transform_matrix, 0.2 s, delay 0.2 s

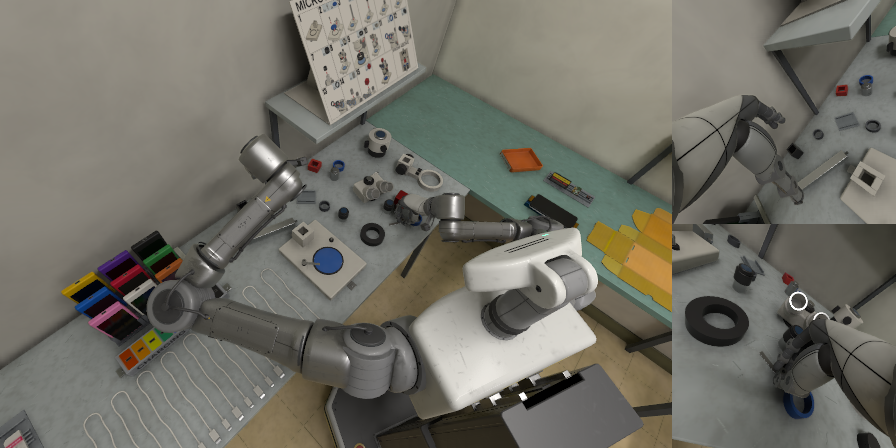R 518 -153 17, 5 1 -100, 95 30 5, 5, tips 17 39 134, 25 59 135, 6 61 135, -11 43 68. L 609 289 280, 0 0 -100, -100 0 0, 104, tips 9 10 133, 26 -112 135, 7 -113 135, -11 -43 71. Base. Camera -1 379 995, 49 -25 -83, -36 -93 7
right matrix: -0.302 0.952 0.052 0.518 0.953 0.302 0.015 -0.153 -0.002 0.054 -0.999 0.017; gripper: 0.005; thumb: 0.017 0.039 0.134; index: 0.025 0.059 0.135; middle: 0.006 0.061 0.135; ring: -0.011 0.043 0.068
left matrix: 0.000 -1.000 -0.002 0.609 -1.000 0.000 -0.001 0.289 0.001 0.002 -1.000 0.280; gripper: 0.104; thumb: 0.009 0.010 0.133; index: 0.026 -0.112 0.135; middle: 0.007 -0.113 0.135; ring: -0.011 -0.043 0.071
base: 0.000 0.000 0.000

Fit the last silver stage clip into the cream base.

right matrix: -0.346 0.938 0.032 0.516 0.938 0.345 0.024 -0.148 0.012 0.039 -0.999 0.044; gripper: 0.000; thumb: 0.017 0.049 0.131; index: 0.025 0.053 0.133; middle: 0.006 0.054 0.132; ring: -0.011 0.044 0.063
